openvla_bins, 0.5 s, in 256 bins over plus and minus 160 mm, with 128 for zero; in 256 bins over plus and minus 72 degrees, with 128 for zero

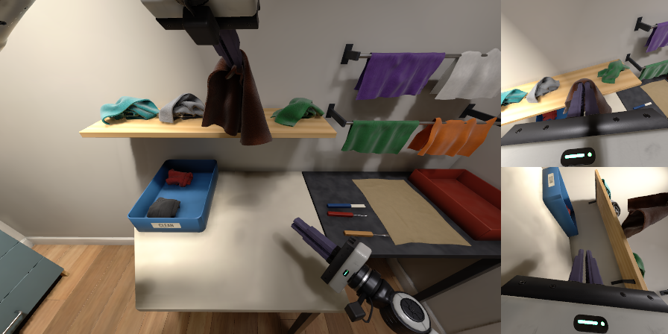R 139 168 489, -63 -47 61, 30 -88 -37, 7. L -32 -216 333, 16 -11 98, 98 11 -15, 4. Base. Head 0 38. Camera 577, 0 -79 -61

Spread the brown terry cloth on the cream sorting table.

128 128 128 128 128 128 17 128 164 108 126 130 130 5 128 128 128 128 128
